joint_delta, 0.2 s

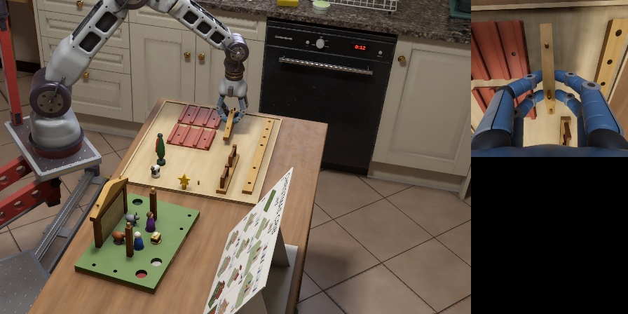R joints 24 32 97 0 51 22, 818 -232 64, 0 0 -100, 70 -72 0, 13, tips 18 -15 146, 18 14 146, -18 15 146, -18 -14 146. Torso joints 383. Base. Camera -267 -1791 1253, 47 66 -58, 83 -55 5

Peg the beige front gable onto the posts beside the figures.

R516455490500554484487t500523488i500468481m500470483r500531482 B500500500
